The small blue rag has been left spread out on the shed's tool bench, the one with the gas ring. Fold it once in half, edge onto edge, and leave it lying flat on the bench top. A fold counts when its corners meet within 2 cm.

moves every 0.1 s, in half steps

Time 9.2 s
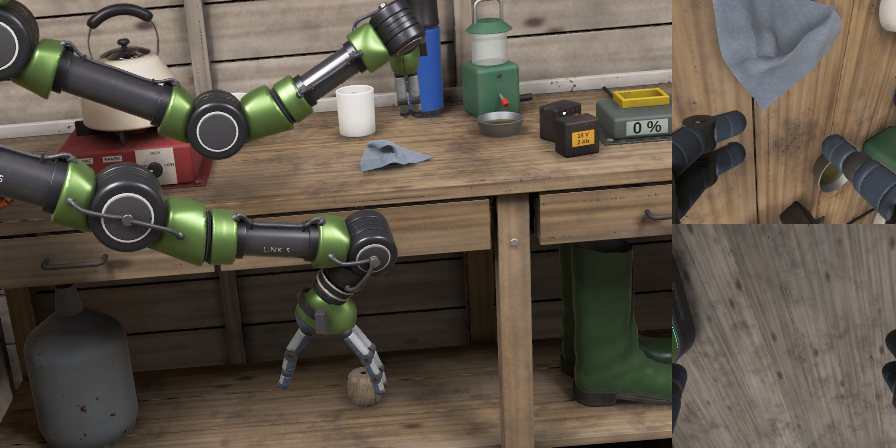C520 R483699618500600500598500482126t500425646i512574647m488574647e419616598 L526628753509588547505453588050t500534645i512467647m488467647e439618701

L500578597505508507500
L501576593505508505500
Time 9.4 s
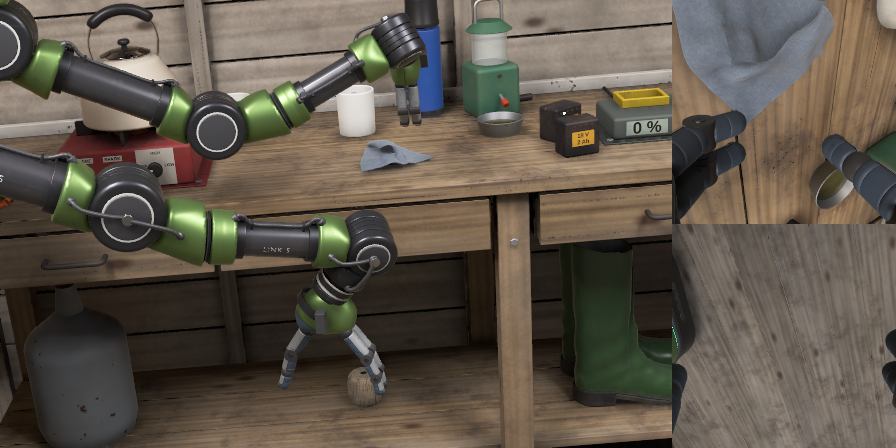C520 R483699618500600500598500482126t500425646i512574647m488574647e419617598 L526635762508587548508452587050t500534645i512467647m488467647e438619704

L501574579505508505500
L500572561
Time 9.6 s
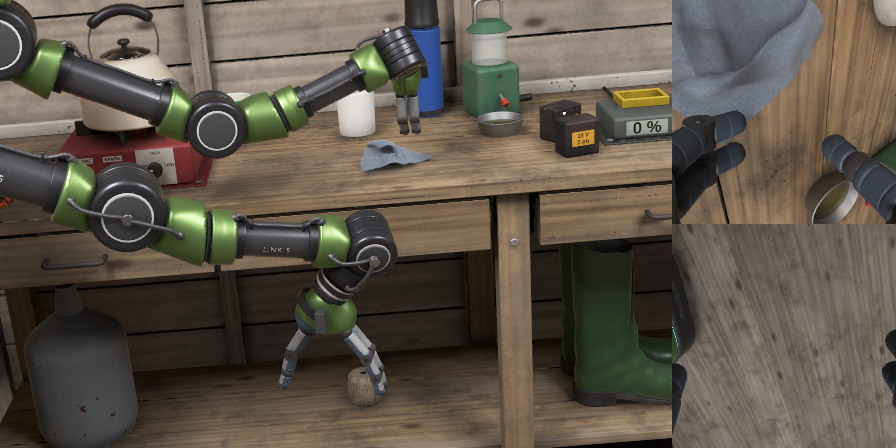C520 R483699618500600500598500482126t500425646i512574647m488574647e419617598 L526640767507587549510451587050t500534645i512467647m488467647e437620708

L498564536
L497554518502502500500
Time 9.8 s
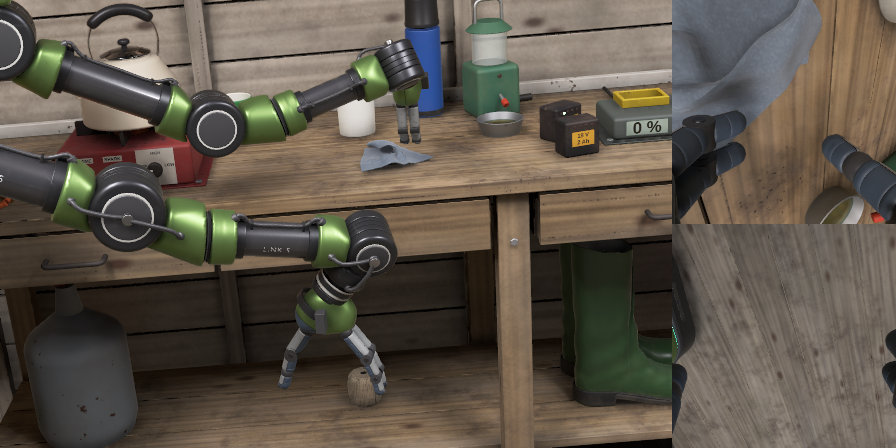C520 R483699618500600500598500482126t500425646i512574647m488574647e419617598 L527646772507587549512450586050t500534645i512467647m488467647e437620709

L497542506
L496532501
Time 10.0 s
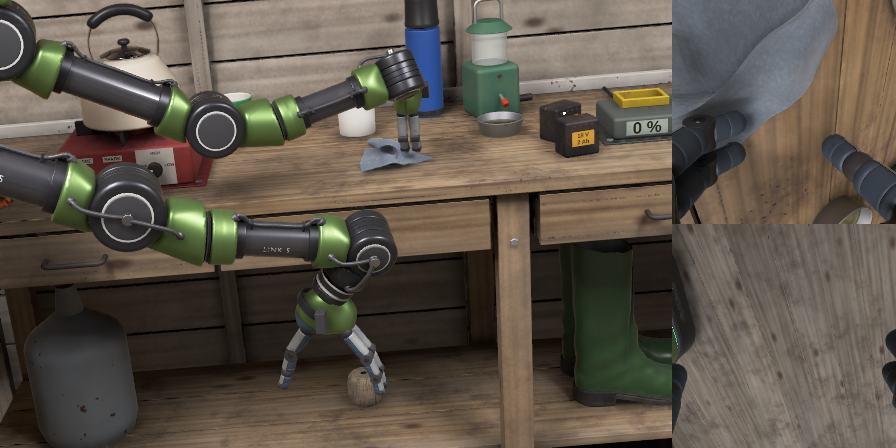C520 R483699618500600500598500482126t500425646i512574647m488574647e419617598 L527651774507586550513450586050t500534645i512467647m488467647e436621710

L498518500
hold
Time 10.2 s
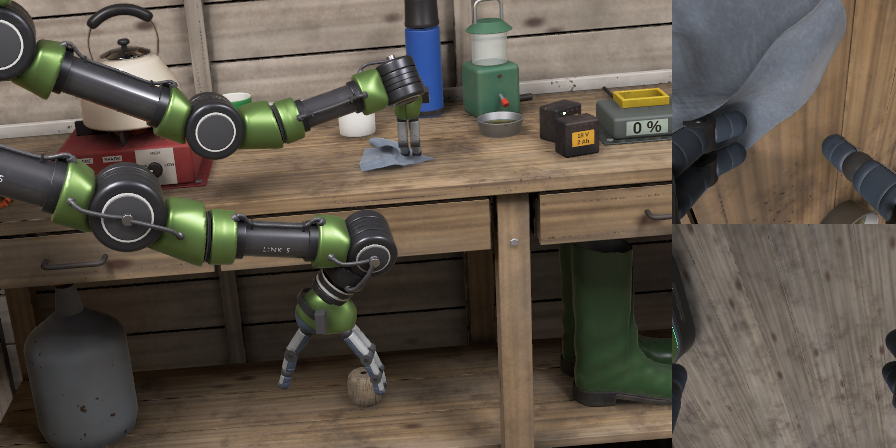C520 R483699618500600500598500482126t500425646i512574647m488574647e419616598 L527653774508586550513450585049t500534645i512468646m488468646e436621710

hold
hold
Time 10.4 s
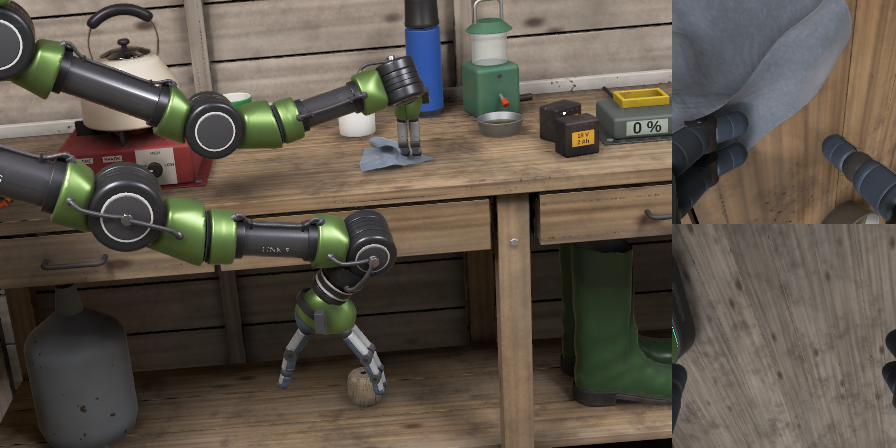C520 R483699618500600500598500482126t500425646i512574647m488574647e420616598 L527653774508586550513450585048t500534645i512468646m488468646e436621710

Lm500498501
Li500497501m500497501
L498504498500502500500
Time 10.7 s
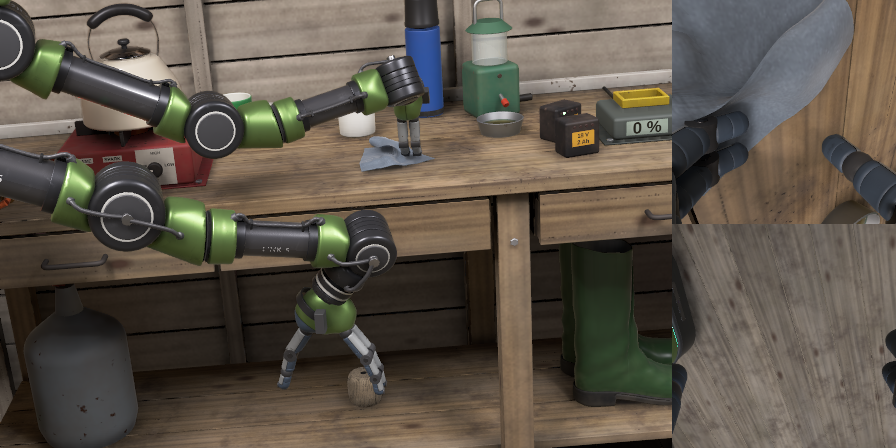C520 R483699618500600500598500482126t500425646i512574647m488574647e420616598 L527653774508586550513450586048t500534645i512469646m488469646e436621710

L503504496500506500500i500496501m500496501
L511504494500512500500
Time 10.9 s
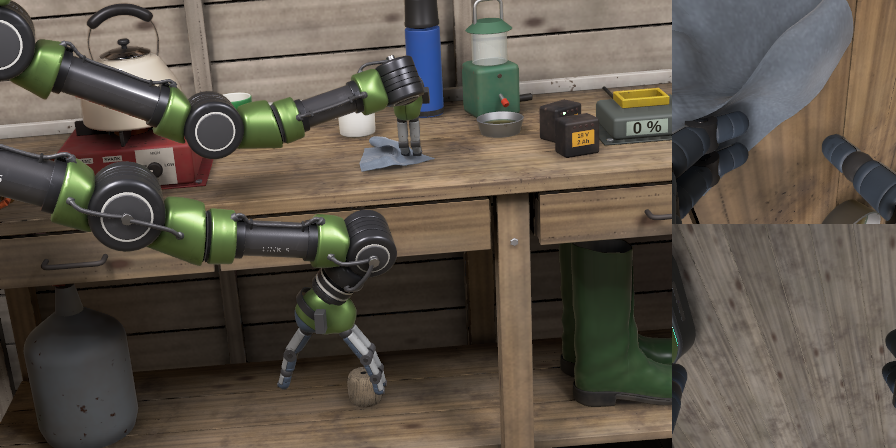C520 R483699618500600500598500482126t500425646i512574647m488574647e420616598 L527653774508587549514450585048t500534645i512469646m488469646e436621710

L520504491500518500500m500495501
L529504486500524500500i500495501
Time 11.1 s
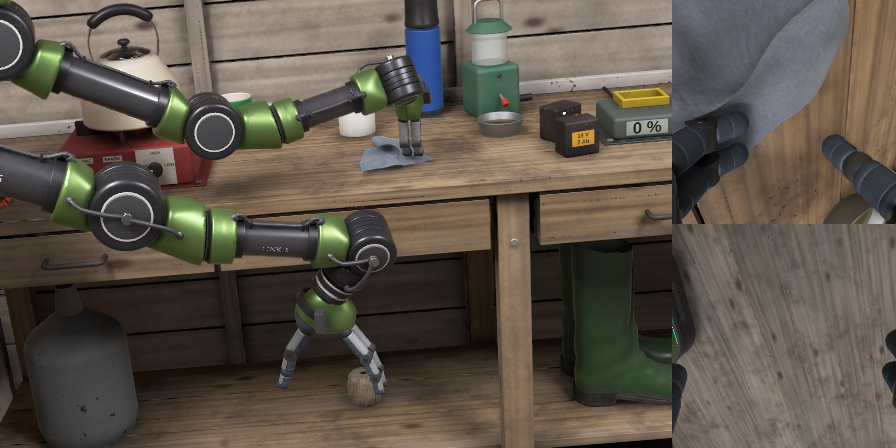C520 R483699618500600500598500482126t500425646i512574647m488574647e420616598 L528653773510587549517450585048t500534645i512469646m488469646e436621710

L535504482498532500500m500494501
L542504479498536500500i500494501
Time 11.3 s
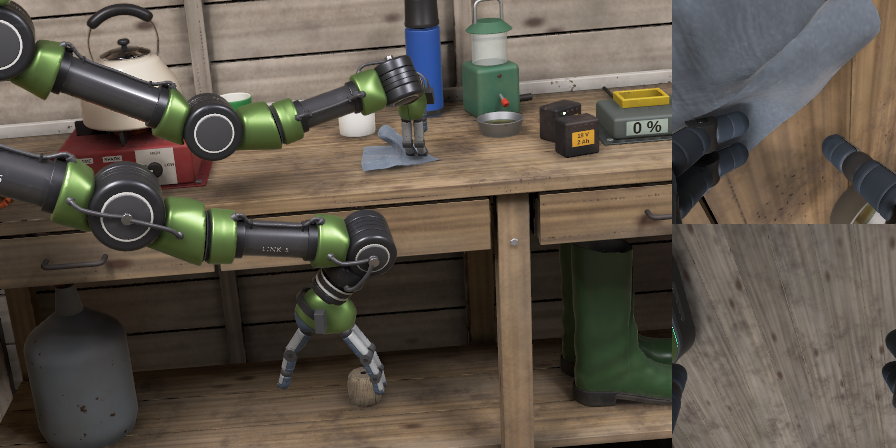C520 R483699618500600500598500482126t500425646i512574647m488574647e420616598 L531653772514587548524450583048t500534645i512469646m488469646e436622710

L546504477498540500500m500493501
L549504476498542500500
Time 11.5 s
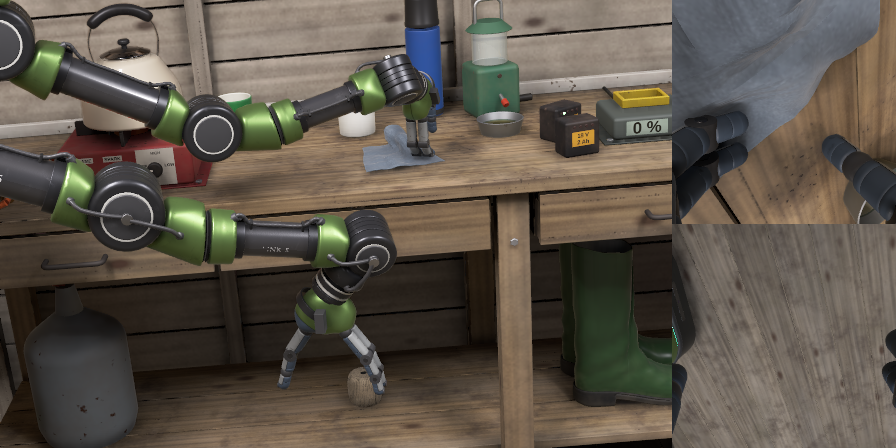C520 R483699618500600500598500482126t500425646i512574647m488574647e420616598 L535653771519587545533451581048t500534645i512468646m488469646e435622710

L549504476498542502500i500494501m500493501
L547506475498542502500i500494501
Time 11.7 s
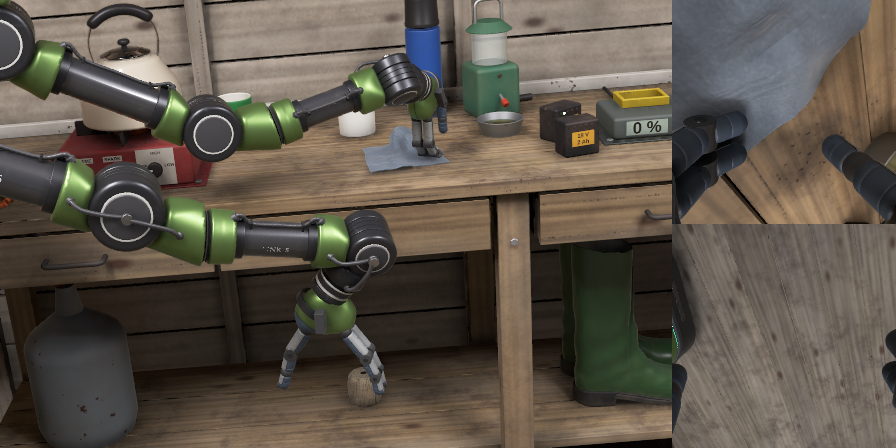C520 R483699618500600500598500482126t500425646i512574647m488574647e420616598 L539653769523588542542452577049t500534645i512468646m488468646e435622710

L544506477498540500500i500494501m500493501
L538506478498536500500
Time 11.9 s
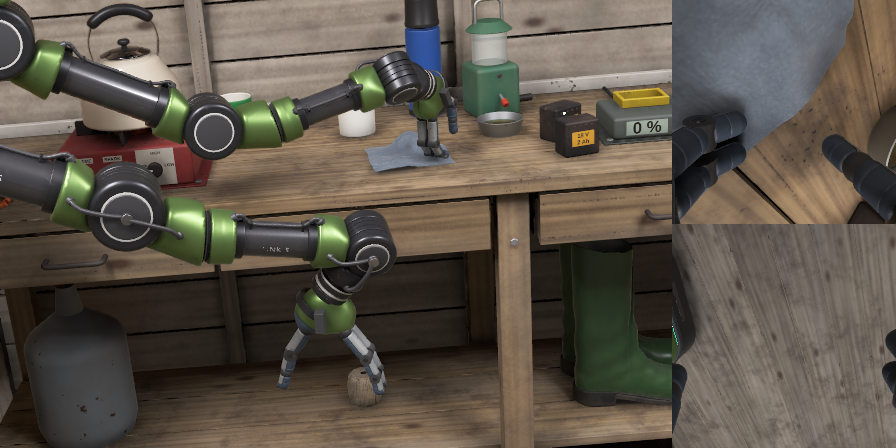C520 R483699618500600500598500482126t500425646i512574647m488574647e420616598 L543653767527588539551453572049t500534645i512467646m488467646e436621711

L532506481500530500500i500494501
L523506485500522500500
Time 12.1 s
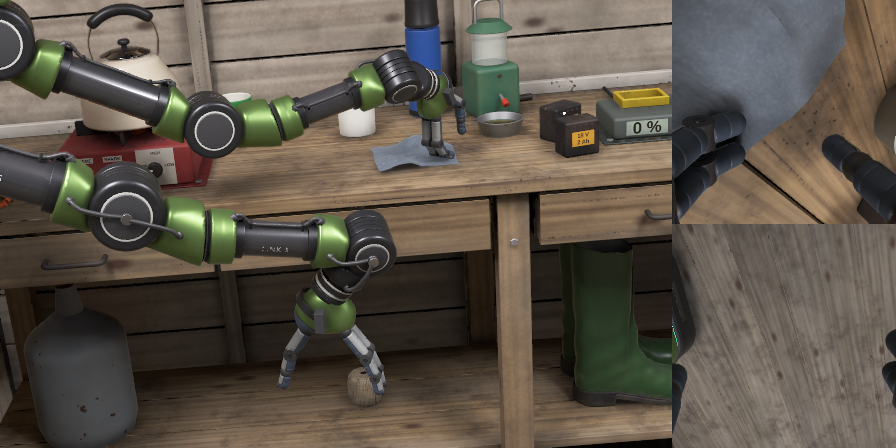C520 R483699618500600500598500482126t500425646i512574647m488574647e420616598 L546653766530588536558453567050t500534645i512467646m488467646e436621711

L516506488500514498500
hold
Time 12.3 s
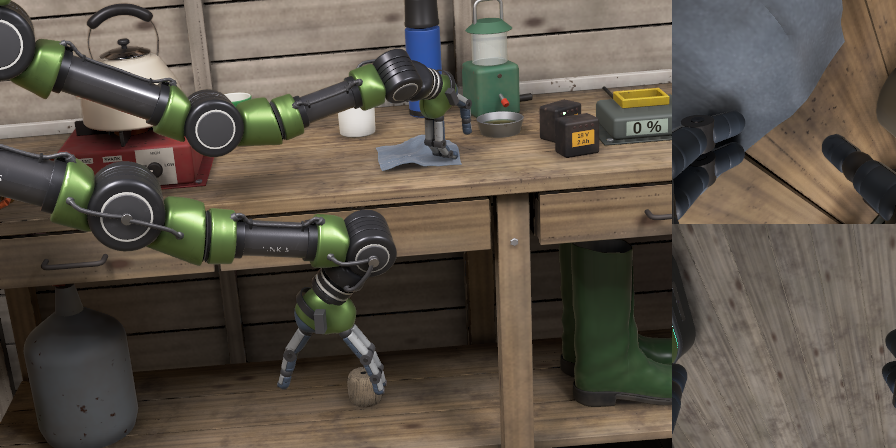C520 R483699618500600500598500482126t500425646i512574647m488574647e420616598 L548653765532588534561453564050t500534645i512466646m488466646e436620711

hold
L499508496500502500500m500495502
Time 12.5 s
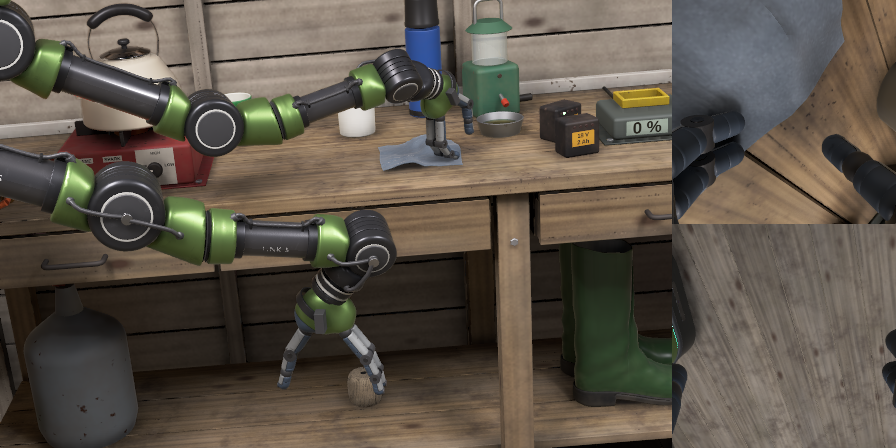C520 R483699618500600500598500482126t500425646i512574647m488574647e420616598 L549653764533588534561453563051t500534645i512466646m488466646e436620711

Li500495502
hold
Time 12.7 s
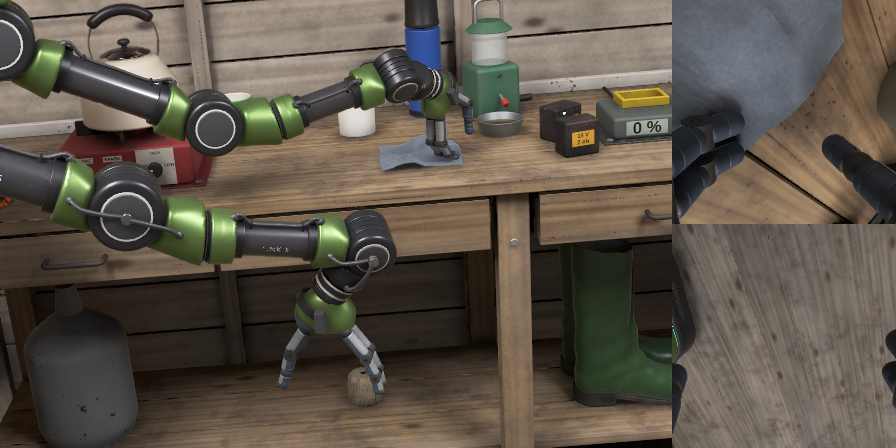C520 R483699618500600500598500482126t500425646i512574647m488574647e420616598 L549653764533588534562453563050t500534645i512466647m488466647e436620712

L498508498i500496501m500495501
hold
hold
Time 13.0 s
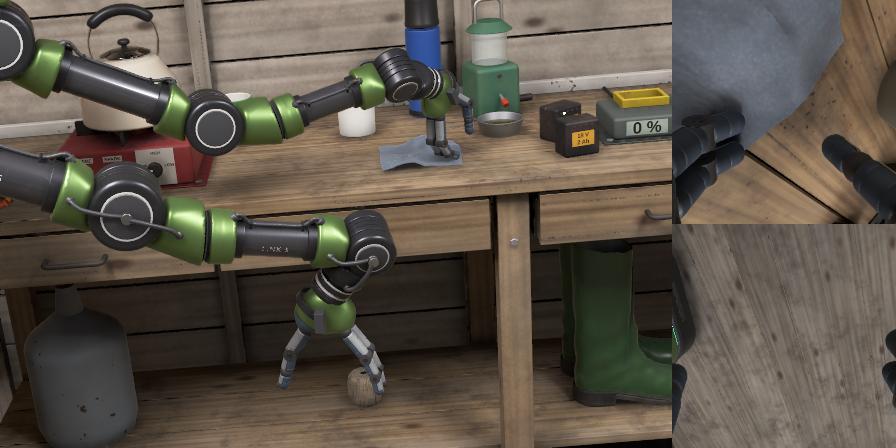C520 R483699618500600500598500482126t500425646i512574647m488574647e420616598 L549653764533588533562453563050t500534645i512466647m488466647e436620712

L498508489
L500508478
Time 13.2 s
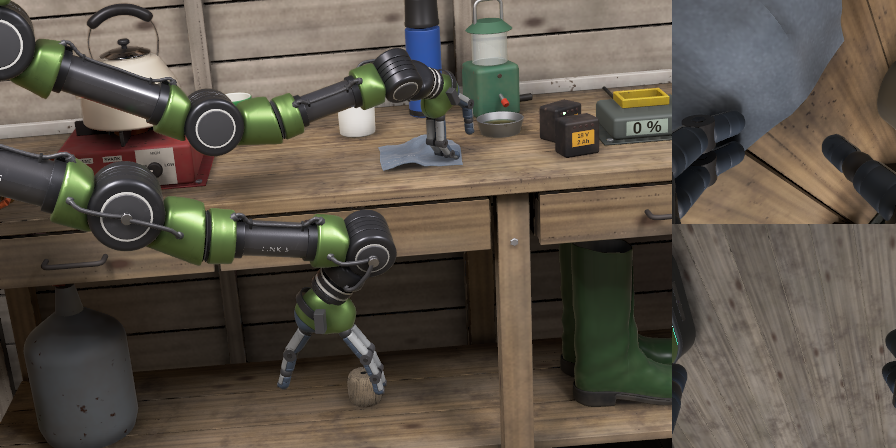C520 R483699618500600500598500482126t500425646i512574647m488574647e420616598 L549653764533588533562453563050t500534645i512466647m488467647e436620712

L503508456
L505508434500498500500
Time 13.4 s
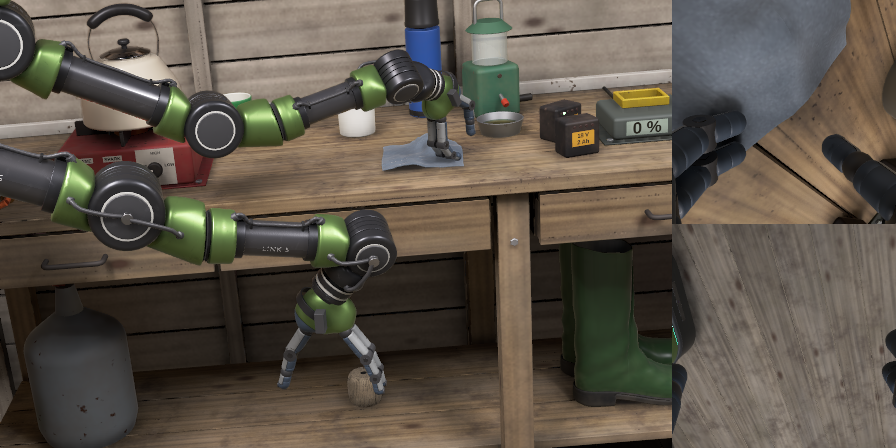C520 R483699618500600500598500482126t500425646i512574647m488574647e420616598 L549653761533588534562453563049t500534645i512467647m488467647e436621710

L506508416
L507508406
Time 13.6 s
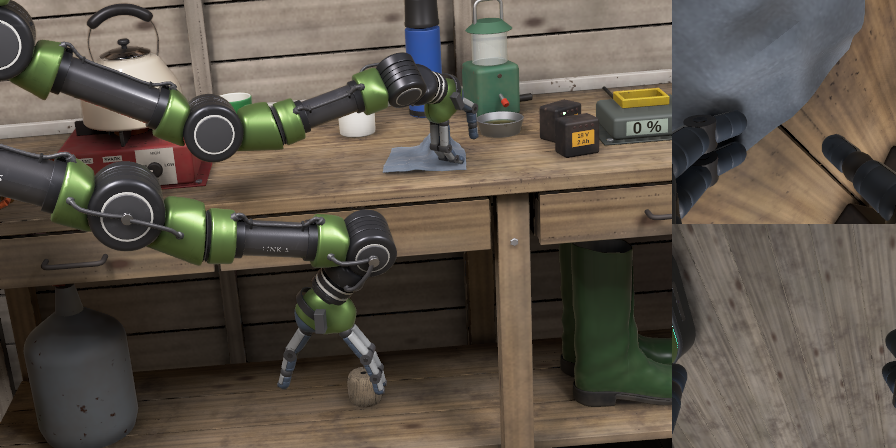C520 R483699618500600500598500482126t500425646i512574647m488574647e420616598 L550653754533588534562453563049t500534645i512467647m488468647e436621707

L508508400500498500500m500494500
L508506400
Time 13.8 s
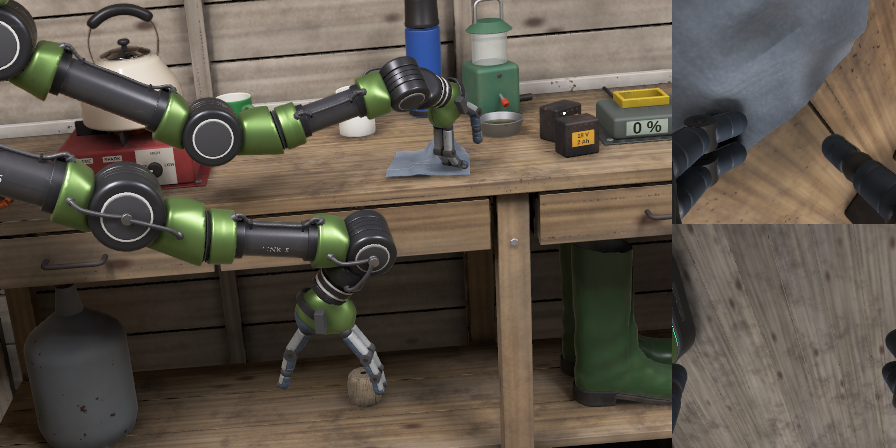C520 R483699618500600500598500482126t500425646i512574647m488574647e420616598 L551653747533588534561453564049t500534645i512468647m488468646e437622704

L508506404
L508506412500498500500
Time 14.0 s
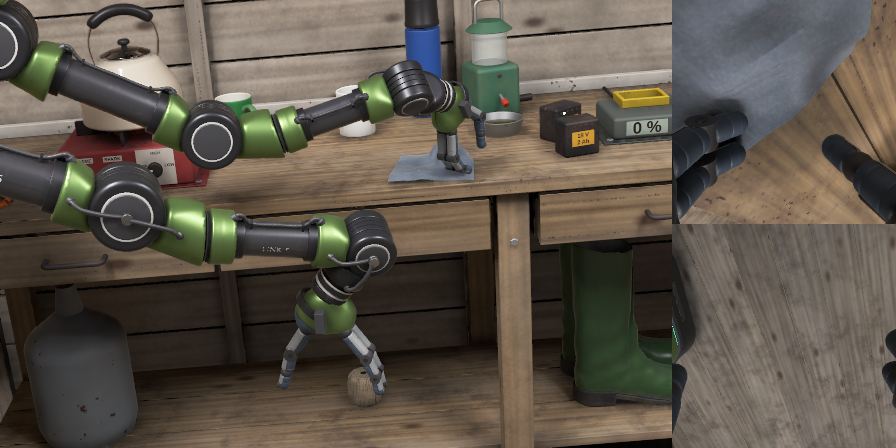C520 R483699618500600500598500482126t500425646i512574647m488574647e420616598 L552653741533588534561453564049t500534645i512468647m488467646e437622700

L505506430m500494501
L503504448i500493500
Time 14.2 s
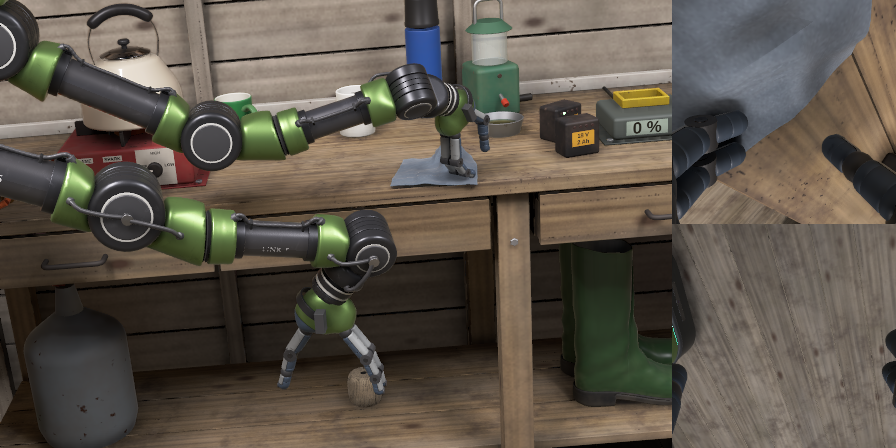C520 R483699618500600500598500482126t500425646i512574647m488574647e420616598 L553653734532588534561453564049t500534645i512468647m488467646e438622697

L499496467503498496500
L496486477505498493500
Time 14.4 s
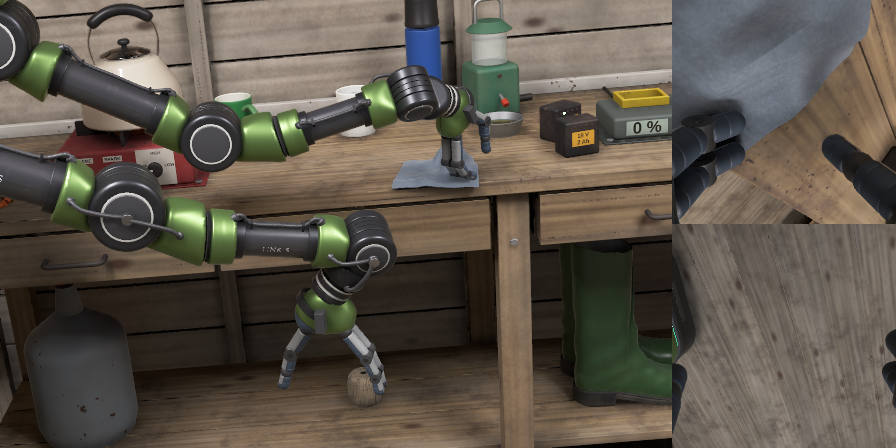C520 R483699618500600500598500482126t500425646i512574647m488574647e420616598 L553653732533588535560452564051t500534645i512466646m488466646e438622695

L487474478514496486500m500494501
L477464470522492479500i500496501
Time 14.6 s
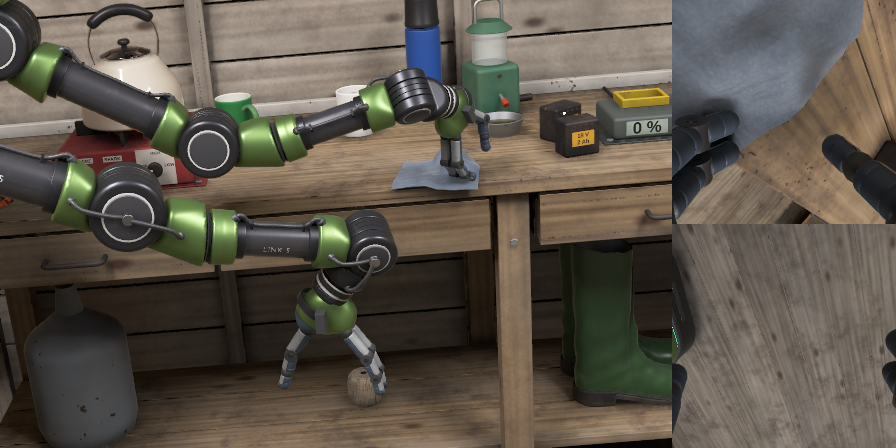C520 R483699618499600500598500482126t500425646i512574647m488574647e419616598 L552651730536585538558448563054t500534645i512462647m488462647e437624694

L459468451531490471500i500502500m500501500
L444480432536488465500i500505500m500504500
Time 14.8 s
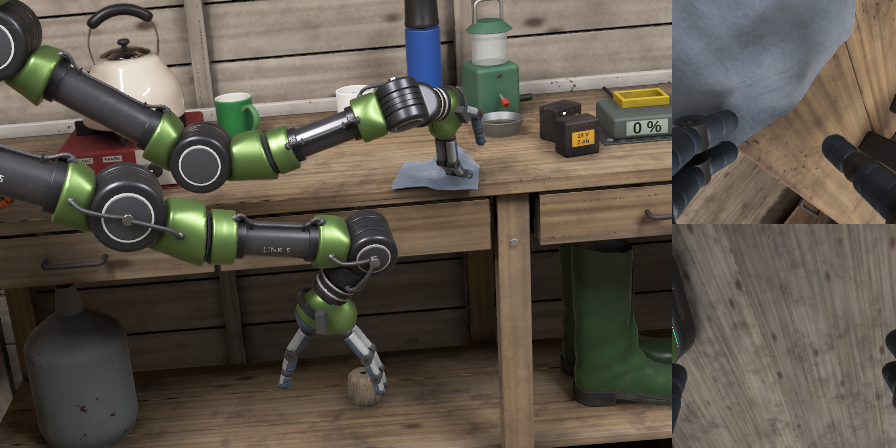C520 R483699618500600500598500482126t500425646i512574647m488574647e419616598 L549649727541579546551438560054t500534645i512463647m488462647e433629691

L434494420539486460500m500505499
L429498415542486456500
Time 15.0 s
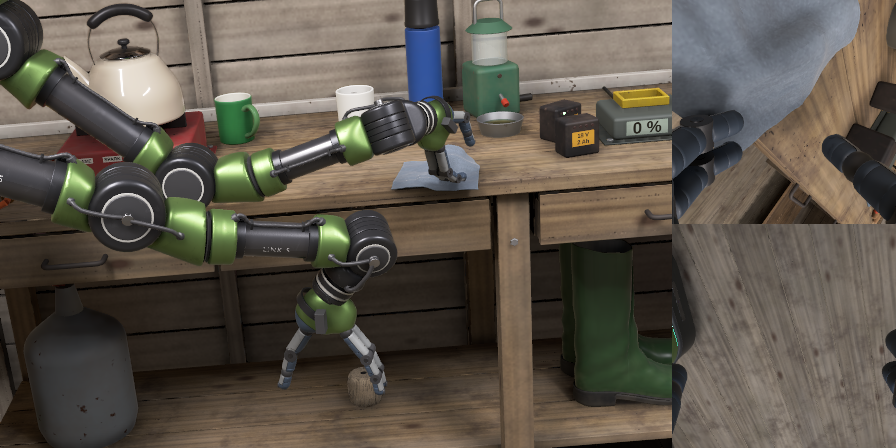C520 R483699618500600500598500482126t500425646i512574647m488574647e419616598 L546648722546571554544430556052t500534645i512465647m488465647e427637686

L430504418542486456500
L435514424544488457500m500501500
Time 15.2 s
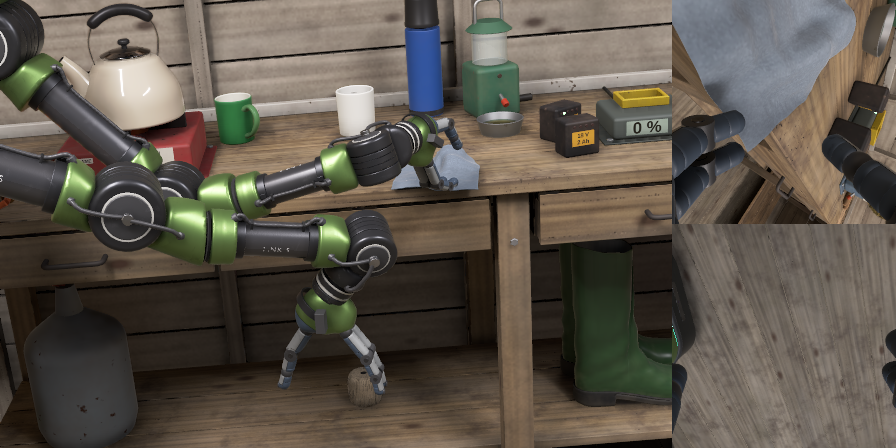C520 R483699618500600500598500482126t500425646i512574647m488574647e420616598 L539648714552555565530417546050t500534645i512466647m488466646e420643682

L449538443542488456500
L463562464541488458500
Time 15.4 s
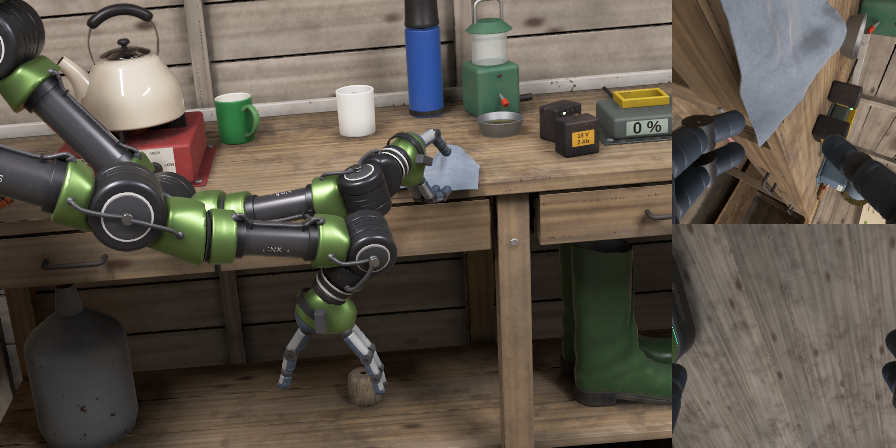C520 R483699618500600500598500482126t500425646i512574647m488574647e420616598 L535651710556540573518409537050t500534645i512466647m488467646e416646679

L478574484537490461500
L486570502532492469500
